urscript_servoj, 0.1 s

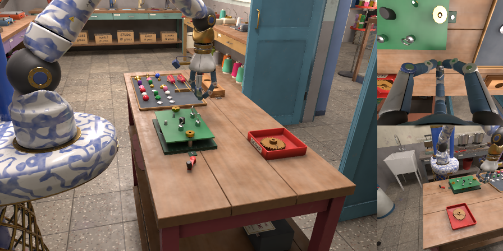R joints -21 34 0 93 1 52 -39, 527 188 945, 1 2 -100, 50 87 2, 11, tips 0 -14 145, 12 7 145, -11 6 145. Torso joints 544. Base. Camera 219 -740 1300, 25 87 -44, 96 -27 2
servoj([-0.3716, 0.5997, 0.0080, 1.6166, 0.0093, 0.9143, -0.6747])
rq_move(235)
set_thumb([0.000, -0.014, 0.145])
set_index([0.012, 0.007, 0.145])
set_middle([-0.011, 0.006, 0.145])
set_torso([0.544])
set_base([0.000, 0.000, 0.0000])

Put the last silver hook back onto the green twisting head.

servoj([-0.3570, 0.4564, 0.0277, 1.8550, -0.0061, 0.8269, -0.7309])
rq_move(255)
set_thumb([0.000, -0.009, 0.143])
set_index([0.004, 0.002, 0.141])
set_middle([-0.004, 0.003, 0.141])
set_base([0.000, 0.000, 0.0001])
